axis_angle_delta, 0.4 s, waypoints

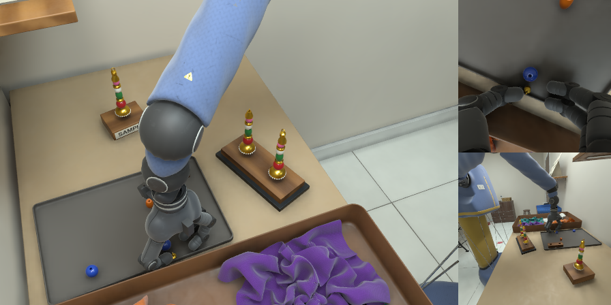R 846 -128 16, 0 1 -100, -79 -62 -1, 36, tips 0 -30 158, 15 29 160, -15 28 159. Base. Camera 807 324 820, -9 -66 -75, -99 13 1

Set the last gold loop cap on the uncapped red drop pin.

position: -2.9 -3.8 -0.1; rotation: 0.02 -0.03 1.00 15.1; gripper: 3.6; thumb: 0.0 -0.1 0.1; index: 0.0 0.0 0.0; middle: 0.0 0.1 0.0
base: 0.0 0.0 0.0
